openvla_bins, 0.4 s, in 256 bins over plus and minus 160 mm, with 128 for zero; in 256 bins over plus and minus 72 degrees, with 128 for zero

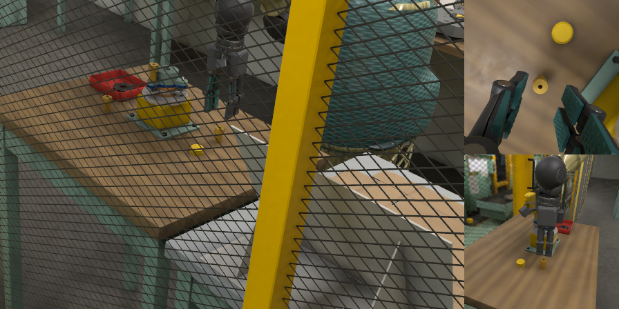R -24 -114 1576, -12 88 46, -87 -32 38, 44. Camera 726, 12 -88 -46

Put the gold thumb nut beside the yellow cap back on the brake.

127 142 135 131 104 115 100
